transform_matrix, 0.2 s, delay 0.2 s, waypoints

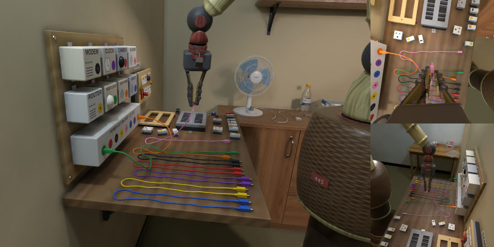R 477 -363 207, -7 -19 -98, -95 30 1, 11. Base. Camera 859 451 405, -38 -87 -31, -92 38 4
matrix: -0.294 -0.953 -0.073 0.477 -0.934 0.303 -0.191 -0.363 0.205 0.012 -0.979 0.207; gripper: 0.011
base: 0.000 0.000 0.000

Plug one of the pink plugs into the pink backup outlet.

matrix: 0.358 -0.932 0.063 0.533 -0.912 -0.363 -0.191 -0.351 0.201 0.011 -0.979 0.195; gripper: 0.000
base: 0.000 0.000 -0.001
